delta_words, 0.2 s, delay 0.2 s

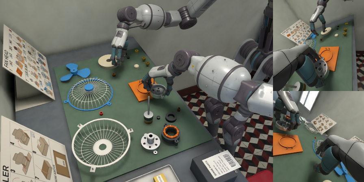R -105 740 1042, -7 98 -19, -39 -21 -90, 40, tips 21 28 153, 33 88 155, 9 88 155. L 88 760 833, -3 100 2, 91 3 -42, 72, tips 21 -10 153, 34 -102 155, 9 -102 155. Base. Camera 844, -1 68 73, 100 2 0

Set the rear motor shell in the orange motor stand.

R right 0 tipaway 0 open 1t500500500i500500500m500499500 L left 48 down 5 away 72 tipaway 0 close 15t501482499i499510499m500509499 B500500500
